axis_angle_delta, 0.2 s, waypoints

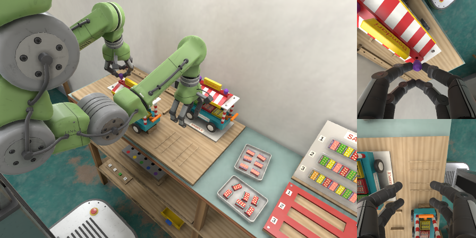R 463 -221 168, 0 1 -100, -100 -3 0, 51, tips 19 -33 146, 18 33 147, -18 34 147, -18 -33 147. L 435 91 230, 24 25 -94, -72 69 0, 13, tips 18 15 146, 18 -13 146, -18 -7 146, -18 5 146. Base. Camera -24 -585 732, 56 46 -69, 66 -75 4

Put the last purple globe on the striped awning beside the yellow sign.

right position: 0.0 0.0 0.0; gripper: 5.1; thumb: 0.0 0.0 0.0; index: 0.0 0.0 0.0; middle: 0.0 0.0 0.0; ring: 0.0 0.0 0.0
left position: 0.1 -0.1 -0.1; rotation: 0.91 0.06 0.40 1.2; gripper: 0.0; thumb: 0.0 -0.8 -0.3; index: 0.0 1.1 -0.5; middle: 0.0 1.1 -0.5; ring: 0.0 -1.0 -0.5
base: 0.0 0.0 0.0
